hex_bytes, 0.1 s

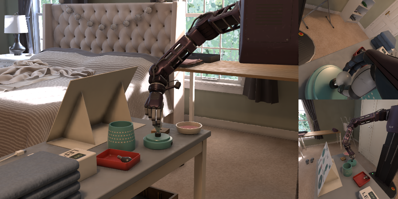R 29 425 1468, 0 100 0, -21 0 -98, 25, tips 12 19 104, 20 57 105, 5 56 104, -8 34 50, -18 34 45. Base. Camera 516, 0 22 98, 100 1 0

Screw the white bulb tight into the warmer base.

800800800805803A68DDB80A7F27FF7FD8127FF8008008008008008007FF80E7F4800800800
